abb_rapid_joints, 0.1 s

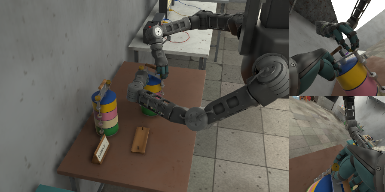R joints 63 58 -68 104 110 -78 -70, 450 -197 275, 1 0 -100, -34 94 -1, 25, tips 15 26 124, 24 66 125, 6 67 125, -10 41 61. L joints 45 -1 -46 56 108 -59 -83, 539 -188 235, -7 -68 -73, 7 72 -68, 0, tips 14 -46 120, 24 -49 125, 6 -54 127, -10 -41 63. Torso joints 407. Base. Camera 430 1193 1125, 7 -81 -58, -100 -8 -1
T_ROB_R: MoveAbsJ [63.1,57.9,-67.7,104.2,110.3,-78.3,-69.8], vmax, fine, tool0;
T_ROB_R: g_MoveTo 25.4;
T_ROB_R: Set_thumb [15.5,26.3,123.7];
T_ROB_R: Set_index [24.1,66.4,125.1];
T_ROB_R: Set_middle [6.2,67.0,124.9];
T_ROB_R: Set_ring [-9.9,40.7,60.9];
T_ROB_L: MoveAbsJ [45.0,-1.0,-46.2,55.8,108.2,-59.1,-83.2], vmax, fine, tool0;
T_ROB_L: g_MoveTo 0.0;
T_ROB_L: Set_thumb [13.7,-46.5,119.8];
T_ROB_L: Set_index [24.1,-48.7,125.2];
T_ROB_L: Set_middle [6.4,-53.7,127.2];
T_ROB_L: Set_ring [-10.2,-40.9,62.6];
Set_torso [407.5];
Set_base [0.0,0.0,0.0];

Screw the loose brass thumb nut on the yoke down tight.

T_ROB_R: MoveAbsJ [62.7,58.1,-67.6,104.4,110.8,-78.0,-69.5], vmax, fine, tool0;
T_ROB_R: g_MoveTo 21.7;
T_ROB_R: Set_thumb [15.5,29.3,123.7];
T_ROB_R: Set_index [23.6,64.7,125.1];
T_ROB_R: Set_middle [6.7,68.1,124.8];
T_ROB_R: Set_ring [-10.0,40.3,66.1];
T_ROB_L: MoveAbsJ [44.4,-0.9,-46.8,55.3,107.5,-58.9,-83.3], vmax, fine, tool0;
T_ROB_L: Set_thumb [15.2,-41.7,122.0];
T_ROB_L: Set_index [23.0,-44.8,123.6];
T_ROB_L: Set_middle [5.5,-45.0,123.7];
T_ROB_L: Set_ring [-10.2,-40.8,62.0];
Set_base [0.0,-0.1,0.0];
